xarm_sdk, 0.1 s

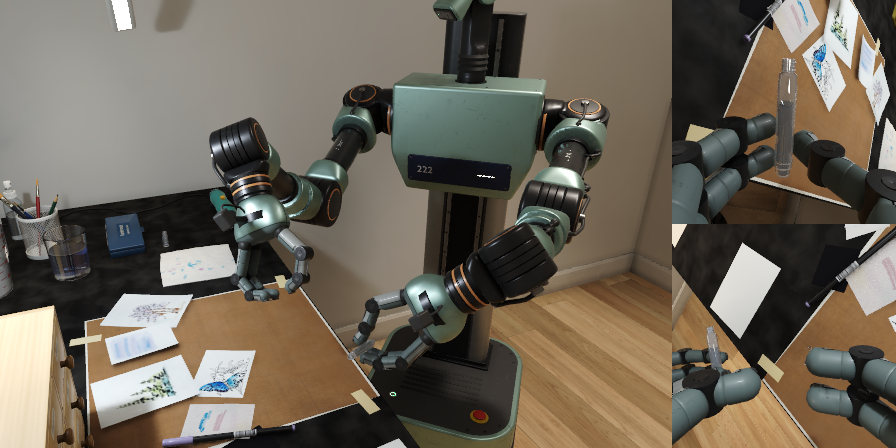R 727 -142 157, 42 47 -78, 1 -86 -51, 25, tips 0 -22 130, 12 20 131, -12 20 130. L 721 -13 105, 11 -75 -65, -30 -65 69, 8, tips 0 13 146, 12 -12 147, -12 -12 147. Camera 1315 173 568, -85 -33 -41, -37 93 0
right.set_servo_cartesian([727.5, -141.9, 157.4, -146.7, -21.5, -12.9])
right.set_gripper_position(166)
right.move_thumb(0.0, -21.7, 129.8)
right.move_index(11.5, 19.9, 130.5)
right.move_middle(-11.5, 20.1, 130.3)
left.set_servo_cartesian([721.2, -12.6, 105.4, 133.2, -17.5, -7.3])
left.set_gripper_position(53)
left.move_thumb(0.0, 12.8, 146.2)
left.move_index(11.5, -12.3, 147.1)
left.move_middle(-11.5, -12.1, 147.4)

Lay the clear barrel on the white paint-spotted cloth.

right.set_servo_cartesian([732.6, -80.3, 145.9, -140.0, -19.7, -10.3])
right.set_gripper_position(165)
right.move_thumb(0.0, -22.0, 130.3)
right.move_index(11.5, 19.6, 130.5)
right.move_middle(-11.5, 20.2, 130.2)
left.set_servo_cartesian([721.2, -12.5, 105.5, 133.2, -17.5, -7.3])
left.set_gripper_position(0)
left.move_thumb(0.0, 9.3, 145.1)
left.move_index(11.5, -9.5, 146.3)
left.move_middle(-11.5, -8.5, 146.2)
